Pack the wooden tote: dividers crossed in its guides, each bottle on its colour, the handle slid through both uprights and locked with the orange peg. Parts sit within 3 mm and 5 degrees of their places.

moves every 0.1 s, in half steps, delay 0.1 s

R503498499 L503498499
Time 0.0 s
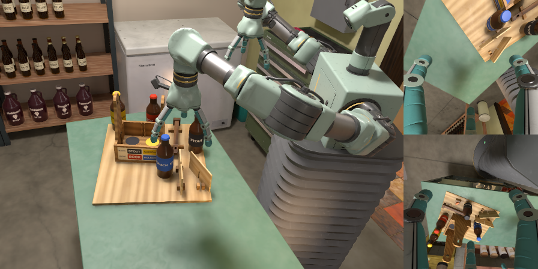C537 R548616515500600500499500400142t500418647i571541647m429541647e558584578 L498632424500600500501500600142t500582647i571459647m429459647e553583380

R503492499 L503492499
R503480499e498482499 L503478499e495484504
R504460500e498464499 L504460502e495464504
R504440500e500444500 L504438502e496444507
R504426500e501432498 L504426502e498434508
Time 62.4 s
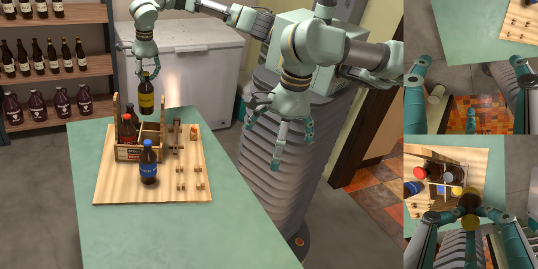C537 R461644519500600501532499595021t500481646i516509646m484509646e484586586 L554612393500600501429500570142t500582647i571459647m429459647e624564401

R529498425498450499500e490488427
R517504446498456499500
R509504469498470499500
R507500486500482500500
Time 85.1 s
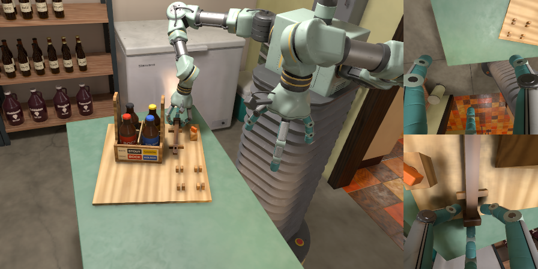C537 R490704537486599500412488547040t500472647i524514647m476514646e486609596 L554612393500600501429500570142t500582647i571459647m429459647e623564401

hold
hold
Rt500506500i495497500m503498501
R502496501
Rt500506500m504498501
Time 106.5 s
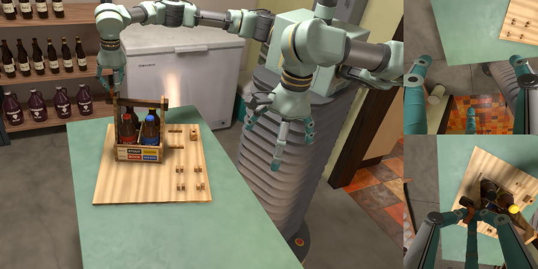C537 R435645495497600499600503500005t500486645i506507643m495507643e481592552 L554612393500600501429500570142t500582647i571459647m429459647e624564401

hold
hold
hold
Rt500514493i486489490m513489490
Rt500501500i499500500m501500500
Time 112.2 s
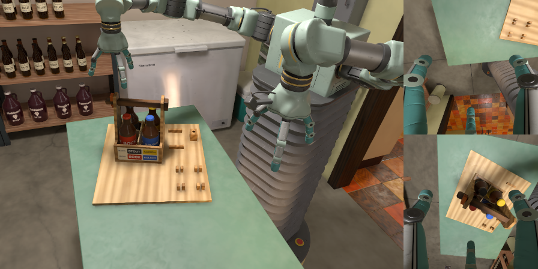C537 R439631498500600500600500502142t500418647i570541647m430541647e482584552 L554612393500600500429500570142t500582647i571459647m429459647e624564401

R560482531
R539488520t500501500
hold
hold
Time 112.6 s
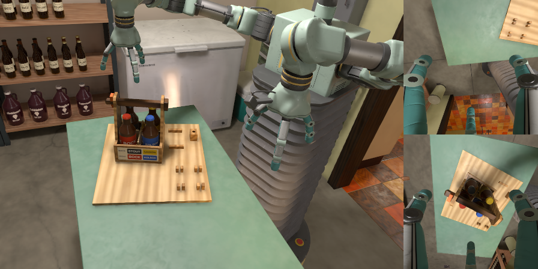C537 R447628502500600500600500502142t500418646i571541646m429541646e481583563 L554612393500600500429500570142t500582647i571459647m429459647e624564401

R506498501500500500500
hold
hold
hold
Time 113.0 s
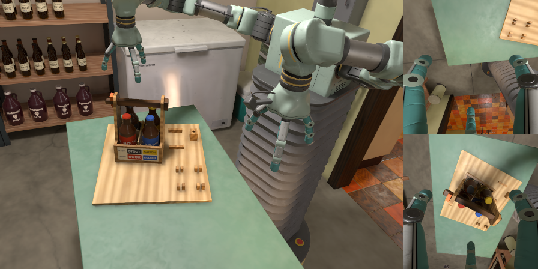C537 R448628502500600500600500502142t500418647i571541646m429541646e481583564 L554612393500600500429500570142t500582647i571459647m429459647e624564401

hold
hold
hold
hold
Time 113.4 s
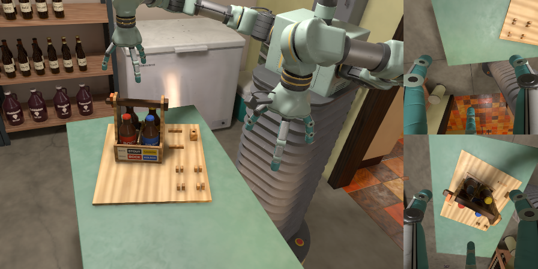C537 R448628503500600500600500502142t500418647i571541646m429541646e481583564 L554612393500600500429500570142t500582647i571459647m429459647e624564401

hold
hold
hold
hold
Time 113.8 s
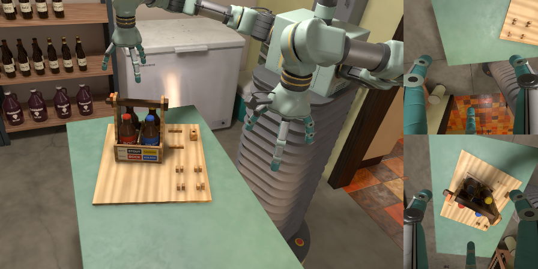C537 R448628502500600500600500502142t500418647i571541646m429541646e481583564 L554612393500600500429500570142t500582647i571459647m429459647e624564401

done
